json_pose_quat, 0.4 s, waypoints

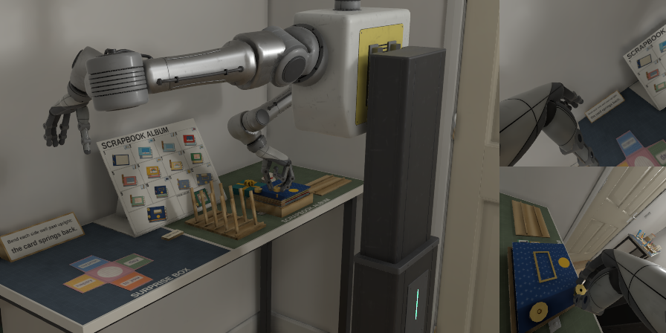R 415 -229 92, 0 0 -100, -77 -64 0, 18, tips 16 34 134, 25 67 135, 7 68 135, -11 46 60. L 574 420 339, 0 0 -100, -100 0 0, 104, tips 9 10 133, 25 -112 135, 6 -113 135, -11 -113 131. Base. Camera -759 1417 766, 59 -76 -29, -79 -62 0
{"right": {"position": [0.415, -0.229, 0.092], "rotation": [0.002, 0.906, -0.424, 0.002], "gripper": 0.018, "thumb": [0.016, 0.034, 0.134], "index": [0.025, 0.067, 0.135], "middle": [0.007, 0.068, 0.135], "ring": [-0.011, 0.046, 0.060]}, "left": {"position": [0.574, 0.420, 0.339], "rotation": [0.002, -0.706, 0.708, 0.000], "gripper": 0.104, "thumb": [0.009, 0.010, 0.133], "index": [0.025, -0.112, 0.135], "middle": [0.006, -0.113, 0.135], "ring": [-0.011, -0.113, 0.131]}, "base": [0.000, 0.000, 0.000]}

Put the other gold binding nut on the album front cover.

{"right": {"position": [0.415, -0.229, 0.089], "rotation": [0.000, 0.906, -0.423, 0.002], "gripper": 0.003, "thumb": [0.015, 0.044, 0.131], "index": [0.024, 0.061, 0.133], "middle": [0.007, 0.064, 0.134]}, "left": {"position": [0.574, 0.420, 0.338]}}
